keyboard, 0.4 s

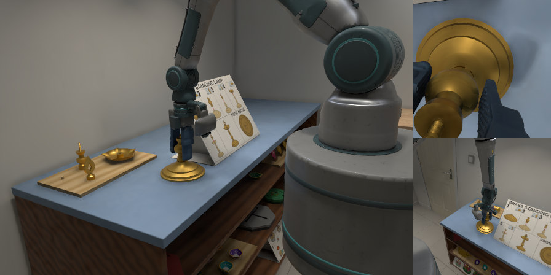R -76 368 994, 0 100 0, 60 0 -80, 56. Base. Camera 439, -1 30 95, 100 3 0

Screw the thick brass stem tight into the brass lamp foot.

> d8 w20 q48
